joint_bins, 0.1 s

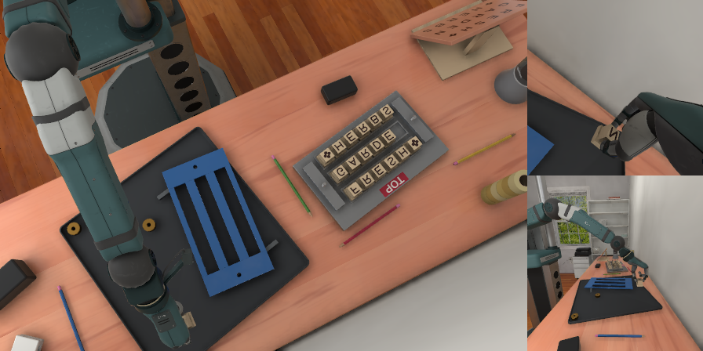R joints -84 64 60 16 0, 124 755 861, 1 4 -100, 10 99 4, 13, tips 15 25 124, 15 64 125, 7 44 73. Torso joints 637. Base. Camera -58 769 1849, -10 -22 -97, -90 43 0

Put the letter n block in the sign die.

126 113 145 127 125 29 128 128 128 128 128 128 128 128 128 128 128 128 128
